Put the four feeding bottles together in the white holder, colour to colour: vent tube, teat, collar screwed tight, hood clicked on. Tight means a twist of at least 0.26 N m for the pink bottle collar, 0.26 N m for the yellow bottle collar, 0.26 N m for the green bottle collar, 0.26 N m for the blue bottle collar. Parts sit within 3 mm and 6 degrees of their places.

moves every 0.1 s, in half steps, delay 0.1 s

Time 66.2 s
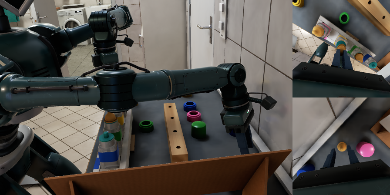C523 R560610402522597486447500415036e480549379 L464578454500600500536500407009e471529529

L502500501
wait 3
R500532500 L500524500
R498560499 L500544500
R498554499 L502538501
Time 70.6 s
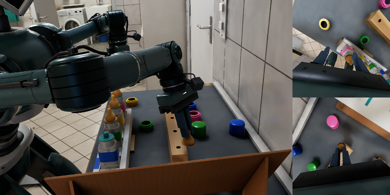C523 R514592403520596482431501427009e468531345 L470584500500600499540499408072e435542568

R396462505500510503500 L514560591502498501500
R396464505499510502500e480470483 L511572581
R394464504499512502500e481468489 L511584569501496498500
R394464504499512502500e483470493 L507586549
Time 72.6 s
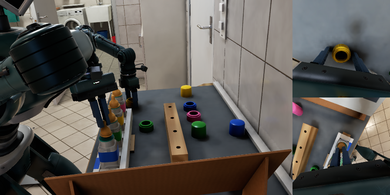C523 R465584404516596479420500440008e463522342 L473623524501600500542500409072e419551573

hold
R501508498
hold
R500504500
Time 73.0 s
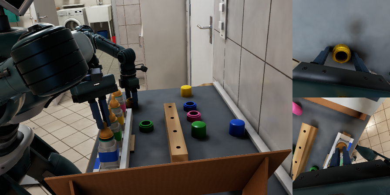C523 R465585404516596479420500440010e464523342 L473623524500600500542500409072e419551573

hold
R500504500
R500506500
R500508500
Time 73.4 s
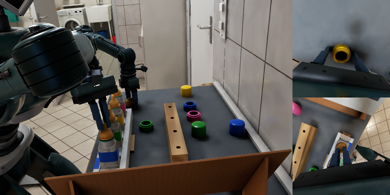C523 R465586404516596479420500440010e464523342 L473623524501600500542500409072e419551573

hold
hold
R500504500500502500522 L500502500500500503479
hold
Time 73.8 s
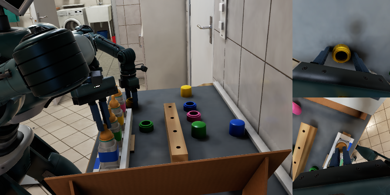C523 R465586404516596479420500441014e464523342 L473623524500600500542500409066e419551573

R500502500500500500500 L501502498500500500500
hold
L500500500500500500496
hold
hold
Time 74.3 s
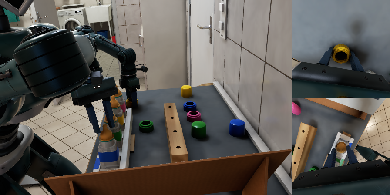C523 R465587404516596479420500441033e464523342 L473623524500600500542500409053e420551573

hold
R502490501503486502500 L500474500500494500500
R503478502507474505500 L500446497500490500500
R503468502507466505500 L498416489500486500500
R509464504505462506500e480492476 L495398479500482500500
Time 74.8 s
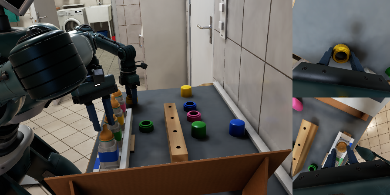C523 R465584405516597482426500433033e463523340 L473618523500600500546500411053e419550573

R522470503504460508500 L494396464500480500500
R535480503506462509500 L492402445500480500500
R540496502506462509500e494512491 L492412428499480502500e561470479
R543506501505460506500e496522488 L487420418499480502500
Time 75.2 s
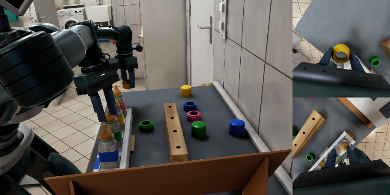C523 R471578405514599492450500414033e459524335 L472594514500600500559500419053e427545571

R542512500504460508500 L486432409499478502500
R540518502503460510500 L486442402500480500500
R539520503501462508500 L486452398500480500500e593460438
R536524501503462507500 L484462394499480502500e588452427
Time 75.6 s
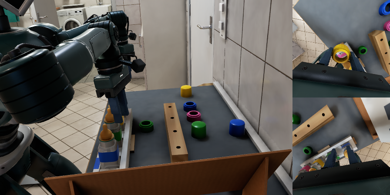C523 R478580406509600497474500404033e459529334 L470582497500600500569500428053e440540565

R534526500501460508500 L484470391499478502500
R532528500501460508500 L484478386497478500500
R523528502500464507500 L484490386497480500500
R514524500500468507500 L485502392497480500500
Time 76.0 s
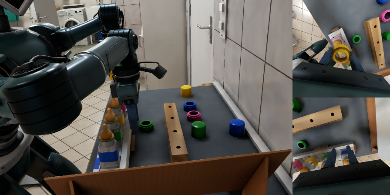C523 R486587406503600500505500400033e462535335 L467574471500600500580501441053e463529542

R506514499499480504500 L488520413498482499500
L493532441498486499500
L496524471
hold
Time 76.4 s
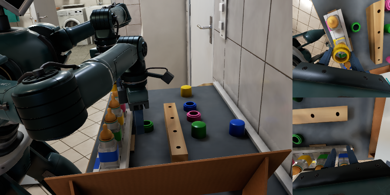C523 R487589406500600500517500402033e463536335 L465578455500600500586500450053e470528530

hold
hold
L502528501
L500554503
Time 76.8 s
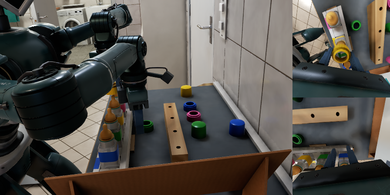C523 R487589406500600500517500401033e463536335 L465579454500600499587500450053e471529529

L500566503
L502562501
L500546500
L500526500
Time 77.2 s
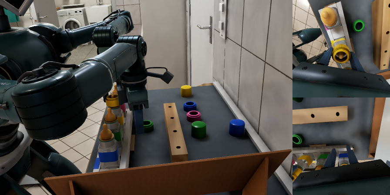C523 R487589406500600500517500401033e463536335 L465593455500600500587500450053e472536530

hold
hold
L502508501
hold
L502508501500506500500
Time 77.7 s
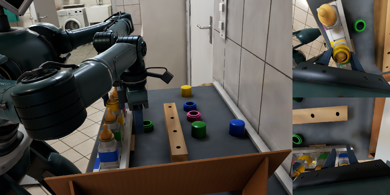C523 R487589406500600500517500401033e463536335 L465594454500600500587500450053e472536529

L502508501500544500500e500502500
L502508501500586500500e500506500
L502508501500608500500e500510503
L500508503500612500500
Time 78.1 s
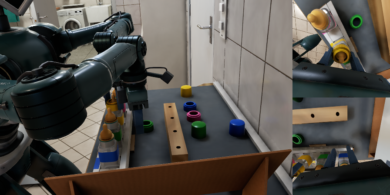C523 R487589406500600500517500401033e463536335 L465594454500600500560500420053e472537529

L500508503500612500500
L500508503503612500500
L500508503503614500500
L500508503502614501500
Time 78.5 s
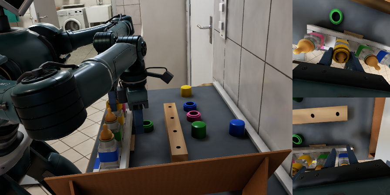C523 R487589406500600500517500401033e463536335 L465594454500600499483500401053e472539529

L500506503502612501500e501510498
L500506503503612500500
L500506503503614500500
L502506504503614500500
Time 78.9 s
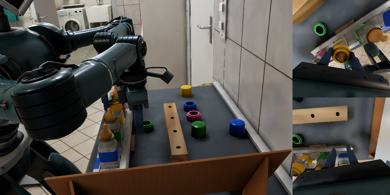C523 R487589406500600500517500401033e463536335 L465594454500600499423499436053e472541530

L502506504503612500500e501506498
L502506504502612497500
L502506504502612497500
L502506504502612497500
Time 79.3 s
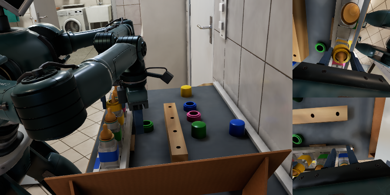C523 R487589406500600500517500401033e463536335 L464594454499600499403500523053e473543529

L502504504502612497500e501504498
L503504502502614497500
L503504502502614497500
L503504502500612497500
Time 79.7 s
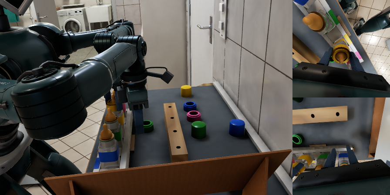C523 R487589406500600500517500401033e463536335 L464594454499600500450500586053e473544529

L503504502500612497500
L503504502500612497500e499502502
L502504501500614497500
L502504501500614497500
